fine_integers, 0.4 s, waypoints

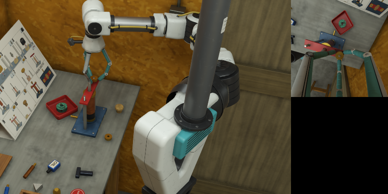R 586 -286 1002, 0 0 -100, 28 -96 0, 32, tips 0 -22 199, 19 11 198, -20 11 199. Base. Camera -365 636 2078, 45 -60 -66, -76 -65 8
58568,-28641,100233,-31081,-4439,61,3192,0,-2234,19874,1896,1107,19849,-2005,1083,19914,0,0,0

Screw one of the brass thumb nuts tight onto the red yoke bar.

58563,-28675,100766,-25245,-18671,55,3731,0,-2472,19875,2159,1243,19901,-2120,1196,19912,-2,11,0
